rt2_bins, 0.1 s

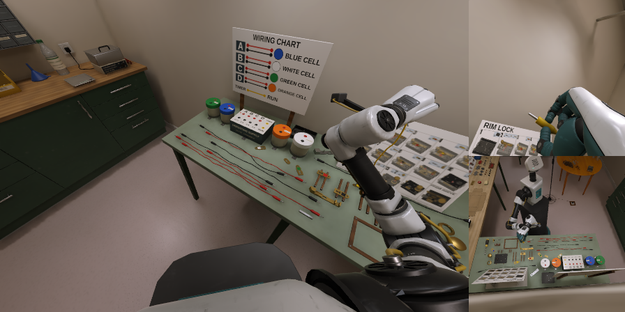R 382 -521 411, 34 -70 -62, 13 -62 77, 1, tips 18 35 106, 19 56 108, 6 45 62, -10 43 56, -22 42 51. Base. Head -9 49. Camera 74 -11 659, 64 -10 -76, -15 -99 0

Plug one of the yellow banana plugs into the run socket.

0 128 128 128 128 128 128 255 128 128 128 128 128 128 128 128 128 128 128 128 128 128 128 129 129 128 128 128
